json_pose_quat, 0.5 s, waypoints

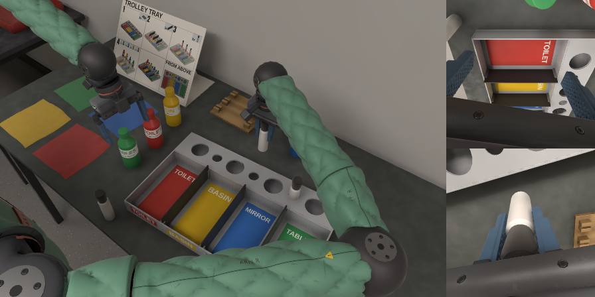R 783 -215 151, 1 0 -100, -5 100 -1, 29. L 506 63 222, 2 -21 -98, 99 -13 5, 110. Base. Camera 121 -577 922, 52 41 -75, 62 -79 0
{"right": {"position": [0.783, -0.215, 0.151], "rotation": [0.005, -0.027, 1.000, -0.002], "gripper": 0.029}, "left": {"position": [0.506, 0.063, 0.222], "rotation": [0.085, 0.749, 0.654, -0.062], "gripper": 0.110}, "base": [0.000, 0.000, 0.000]}

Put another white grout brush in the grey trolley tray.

{"right": {"position": [0.701, -0.242, 0.137], "rotation": [0.001, -0.045, 0.999, -0.002], "gripper": 0.000}, "left": {"rotation": [0.085, 0.749, 0.654, -0.061]}}
